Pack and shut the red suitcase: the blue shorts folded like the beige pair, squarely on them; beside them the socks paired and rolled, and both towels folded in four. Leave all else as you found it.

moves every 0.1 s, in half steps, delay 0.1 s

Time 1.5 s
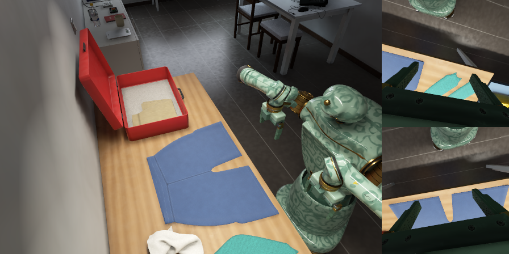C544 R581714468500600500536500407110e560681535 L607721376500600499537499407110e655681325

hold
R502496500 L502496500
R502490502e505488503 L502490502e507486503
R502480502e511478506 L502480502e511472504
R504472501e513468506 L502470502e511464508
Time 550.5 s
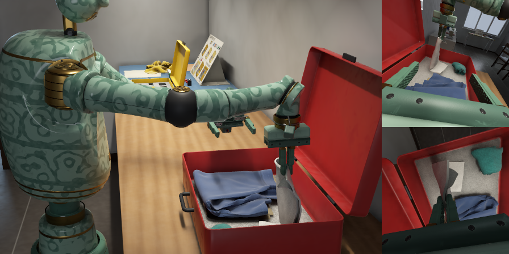C518 R562634564505600500401505489006e492579536 L533629634523518404403500477110e453623714

R522522503501500491500
R524522502501500489500
R524522502501500489500
R524524502501500489500
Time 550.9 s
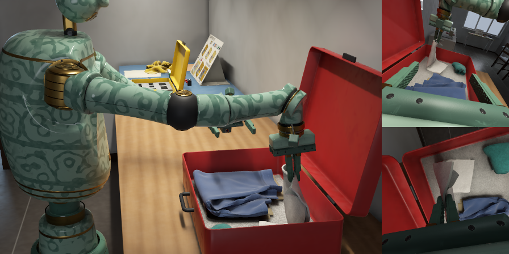C518 R568639564511599501401511490007e493582539 L533629634523518404403500477110e453623714

R525522504501500489500
R525522504501500489500
R522520503501500489500
R515512499502500493500
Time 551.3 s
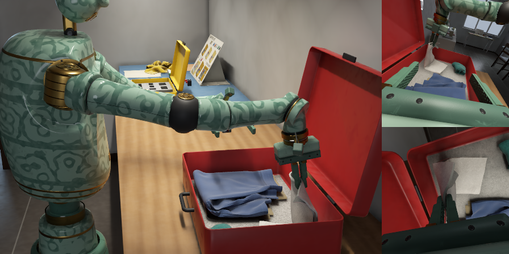C518 R573644565518598501402518489007e494585543 L533629634523518404403500477110e453623714

hold
hold
hold
R498498501499500498500
hold
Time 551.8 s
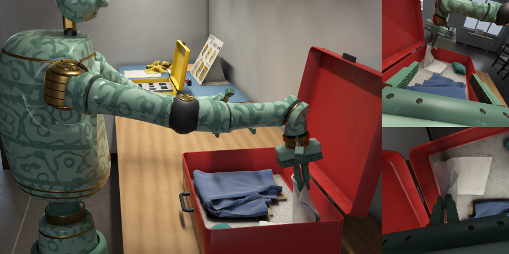C518 R574645565520598502403520490007e494586544 L533629634523518404403500477110e453623714

hold
R508506497501504496500
R513512495500506494500
R515514495500506494500
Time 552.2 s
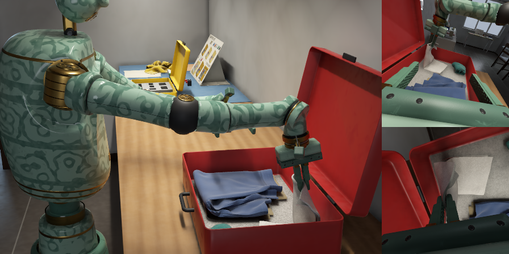C518 R575646565521598502403521491007e494586543 L533629634523518404403500477110e453623714

R515514495501506496500
R515514495501508496500
R513512495500508494500
R502510495500506494500
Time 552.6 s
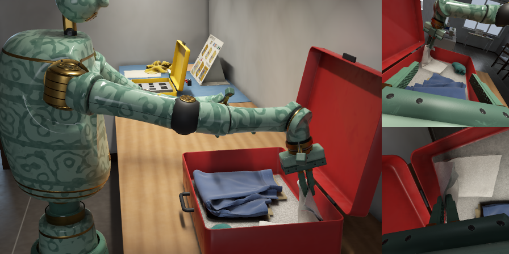C518 R578649564524597501403524495007e494587548 L533629634523518404403500477110e453623714

R489508498500506494500
R480506498500506494500
R478508499500504494500
R478508499500504494500e486498460
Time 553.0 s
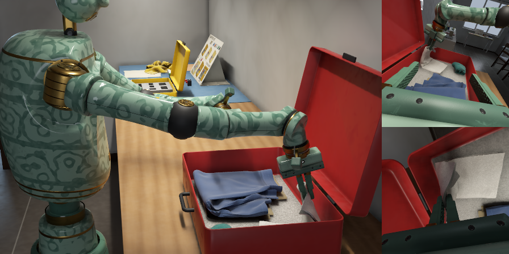C518 R577651563528596499404528500007e493589542 L533629634523518404403500477110e453623714

R478506499501504496500
R475506500502504495500
R473512501502504493500
R472512499499504492500
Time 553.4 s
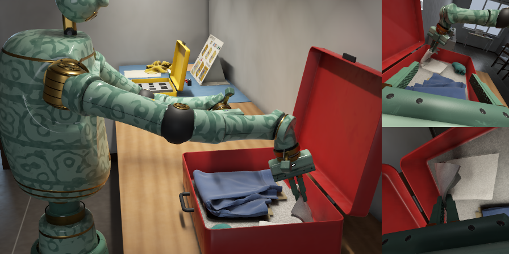C518 R572653563532595499405532502007e490589534 L533629634523517404403500477110e453623714

R473512501500502494500
R473512501500502494500
R475512500500502494500
R473512501500502494500
